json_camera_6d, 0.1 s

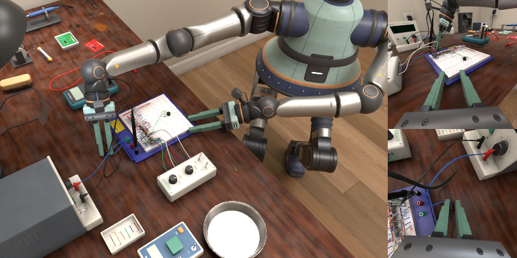R -252 62 980, 6 94 33, -98 12 -17, 13. L -4 -16 1049, -96 21 16, -6 -77 63, 36. Camera 817, 2 -64 -77
{"right": {"position": [-0.252, 0.062, 0.980], "rotation": [0.198, 0.315, -0.928, -0.978, 0.121, -0.167], "gripper": 0.013}, "left": {"position": [-0.004, -0.016, 1.049], "rotation": [-0.257, -0.603, -0.755, -0.058, -0.771, 0.635], "gripper": 0.036}}

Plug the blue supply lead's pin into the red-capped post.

{"right": {"position": [-0.253, 0.065, 0.983], "rotation": [0.196, 0.316, -0.928, -0.979, 0.122, -0.165], "gripper": 0.013}, "left": {"position": [-0.002, -0.006, 1.059], "rotation": [-0.293, -0.586, -0.755, -0.065, -0.776, 0.628], "gripper": 0.036}}
